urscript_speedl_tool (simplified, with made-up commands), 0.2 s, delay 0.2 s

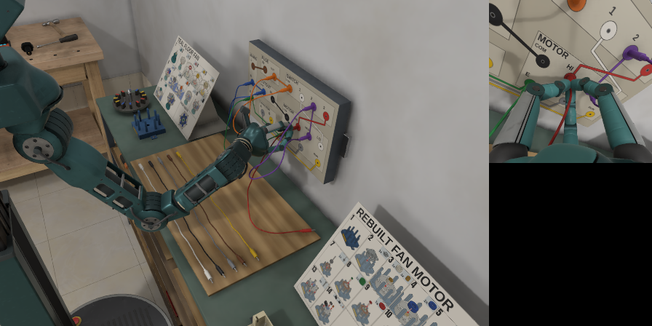R 141 644 944, 87 0 49, 49 -9 -87, 0, tips 0 -8 151, 7 4 150, -8 5 150. Base. Camera 1766, 1 63 77, 100 -2 0

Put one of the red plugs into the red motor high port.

speedl(in_tool([0.000, 0.000, 0.000, 0.00, 0.00, 0.00]), a=5)
rq_move(255)
set_thumb([0.000, -0.084, 0.053])
set_index([0.094, 0.055, 0.081])
set_middle([-0.098, 0.053, 0.081])
set_base([0.000, 0.000, 0.00])
